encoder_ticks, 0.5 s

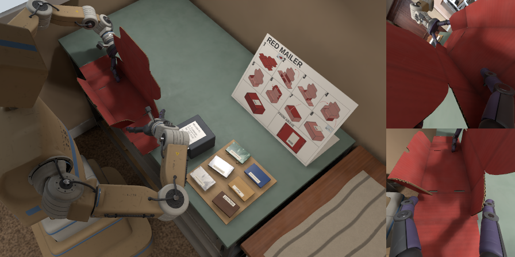R joints 66 30 -71 97 -51 4 147, 395 -3 805, 0 79 -61, 100 0 0, 126, tips 0 -75 145, 0 80 145. L joints 80 52 -106 64 -22 71 83, 446 249 825, -3 -95 -32, -64 26 -73, 76, tips 0 69 145, 0 -23 148. Torso joints 387. Base. Camera 127 -764 1985, 29 45 -84, 84 -54 0
2797,2394,1236,3157,1465,2096,3717,126,0,-75,145,0,80,145,2958,2636,838,2779,1799,2851,2987,76,0,69,145,0,-23,148,387,0,0,2048

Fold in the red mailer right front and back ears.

2798,2394,1236,3157,1464,2097,3718,126,0,-64,147,0,81,144,2951,2637,833,2776,1807,2844,2973,99,0,94,133,0,-23,148,387,0,0,2048
